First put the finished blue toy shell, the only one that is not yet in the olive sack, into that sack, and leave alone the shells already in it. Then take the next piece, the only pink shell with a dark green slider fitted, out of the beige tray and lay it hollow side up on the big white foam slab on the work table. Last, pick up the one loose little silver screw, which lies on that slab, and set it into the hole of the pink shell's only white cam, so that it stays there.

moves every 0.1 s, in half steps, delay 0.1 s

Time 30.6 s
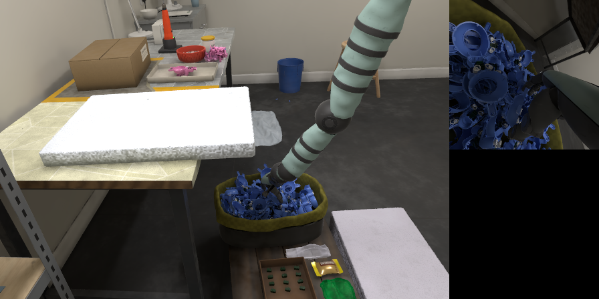C532 R537725519529594517450500587080t515500624i525594625m505595625r489540566l473537559e571608459

R504486502
R504480502
R505470504
R507460503
R508450504498500501500
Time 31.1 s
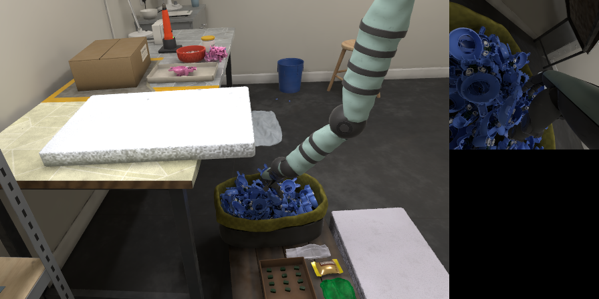C532 R539717519529594517450500587080t515500624i525594625m505595625r489540566l473537559e582610453

R508442504496498505500
R508440504496496508500
R507440503494496512500
R502442503492496513500
R503444505494496512500
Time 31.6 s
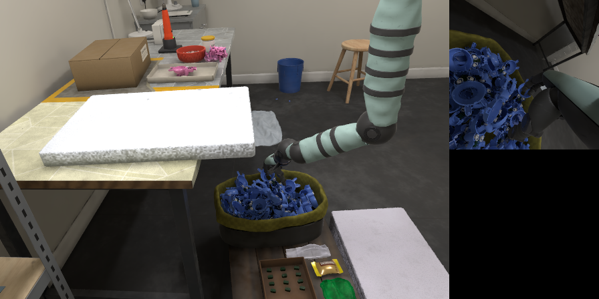C532 R540701520521597512447501585080t515500624i525594625m505595625r489540566l473537559e598611444

R505452504495496511500
R504460502496498508500
R503478500
R498492501500500503500
hold
